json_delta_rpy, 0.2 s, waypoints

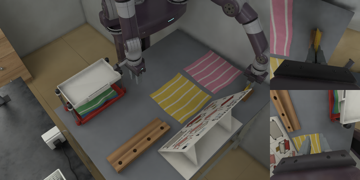R 299 -245 239, 0 0 -100, -99 -12 0, 32. L 580 281 75, 0 0 -100, 98 20 0, 8. Base. Camera 946 -590 1122, -54 27 -80, 54 84 -8

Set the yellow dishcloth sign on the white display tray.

{"right": {"position": {"x": -0.7, "y": -0.4, "z": 0.1}, "rotation": {"roll": 0.2, "pitch": 0.1, "yaw": 0.1}}, "left": {"position": {"x": 0.3, "y": -0.2, "z": 12.7}, "rotation": {"roll": -0.1, "pitch": 0.0, "yaw": 0.6}}, "base": {"forward": 0.4, "left": 0.7, "turn_left": 0.0}}
